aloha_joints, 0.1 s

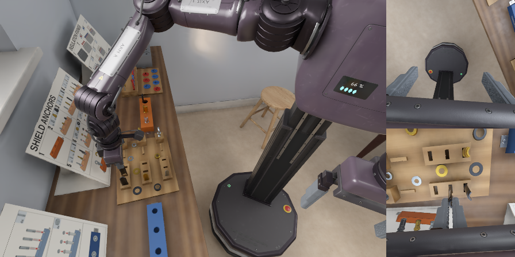R joints 61 89 -94 83 -56 3 137, 332 -581 108, 1 0 -100, 79 61 1, 6. L joints 153 -1 -131 115 -27 43 -153, 375 -19 385, 0 0 -100, 0 -100 0, 110. Torso joints 822. Base. Camera 593 -226 730, -63 -22 -75, -39 92 5
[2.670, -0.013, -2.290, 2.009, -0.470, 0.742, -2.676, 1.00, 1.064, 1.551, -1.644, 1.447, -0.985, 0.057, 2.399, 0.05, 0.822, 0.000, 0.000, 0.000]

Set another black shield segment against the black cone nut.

[2.671, -0.013, -2.290, 2.009, -0.470, 0.742, -2.676, 1.00, 1.100, 1.619, -1.592, 1.510, -1.075, 0.049, 2.321, 0.00, 0.822, 0.000, 0.000, 0.000]
